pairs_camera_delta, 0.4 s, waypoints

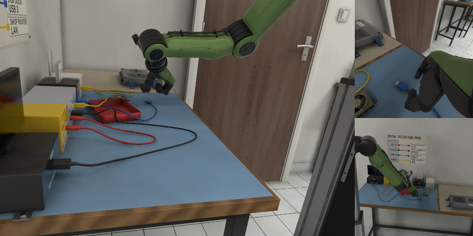R -87 -87 900, -46 67 58, 74 -7 67, 16, tips 17 25 106, 17 68 107, 6 44 74, -10 40 66. Base. Camera 268, 10 -94 -33

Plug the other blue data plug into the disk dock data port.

position x=-17 y=+29 z=+41 rotation rx=-3.6 ry=+15.1 rz=-4.4 grip=-1 thumb thumb_x=+0 thumb_y=+0 thumb_z=+0 index index_x=+0 index_y=+0 index_z=+0 middle middle_x=+0 middle_y=+0 middle_z=+0 ring ring_x=+0 ring_y=+0 ring_z=+0 | base forward=+0 left=+0 turn_left=+0.0
